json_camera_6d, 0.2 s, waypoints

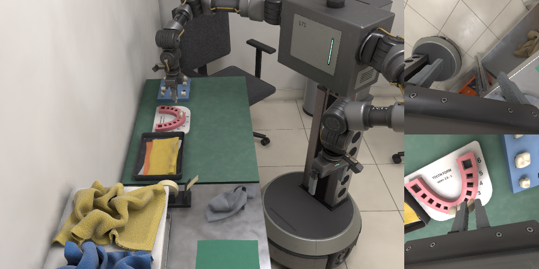R -124 -175 1805, 5 77 63, 18 -63 76, 14. L 405 161 1280, 5 77 63, -89 32 -33, 108. Base. Camera 1096, -5 -78 -63
{"right": {"position": [-0.124, -0.175, 1.805], "rotation": [-0.982, -0.080, 0.173, 0.184, -0.629, 0.756], "gripper": 0.014}, "left": {"position": [0.405, 0.161, 1.280], "rotation": [0.455, 0.548, -0.702, -0.890, 0.321, -0.325], "gripper": 0.108}, "base": [0.000, 0.000, 0.000]}

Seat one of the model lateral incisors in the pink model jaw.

{"right": {"position": [-0.118, -0.146, 1.769], "rotation": [-0.991, 0.114, -0.068, -0.124, -0.619, 0.776], "gripper": 0.000}, "left": {"position": [0.406, 0.161, 1.279], "rotation": [0.464, 0.545, -0.699, -0.885, 0.327, -0.332], "gripper": 0.108}, "base": [0.000, 0.000, 0.000]}
